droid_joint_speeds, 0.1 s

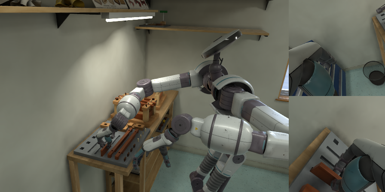R joints 92 11 -94 82 41 -95 91, 760 71 67, -7 -20 -98, 94 -35 0, 6, tips 21 45 152, 30 71 154, 6 72 154. L joints 105 104 -88 131 72 -58 32, 479 496 266, 0 0 -100, -100 0 0, 119, tips 22 14 152, 30 -130 154, 6 -130 154. Torso joints 529. Base. Camera 547 1305 920, -3 -93 -37, -100 2 2

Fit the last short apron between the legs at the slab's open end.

[0.06, 0.01, 0.00, 0.04, 0.05, -0.03, 0.00, 1.00, 0.000, 0.000, 0.000, 0.000, 0.000, 0.000, 0.000, 0.000, 0.000, 0.00, 0.01, 0.00, 0.00, 0.00, 0.00, 0.00, 0.00, 0.000, 0.000, 0.000, 0.000, 0.000, 0.000, 0.000, 0.000, 0.000, -0.001, 0.000, 0.000, 0.00]
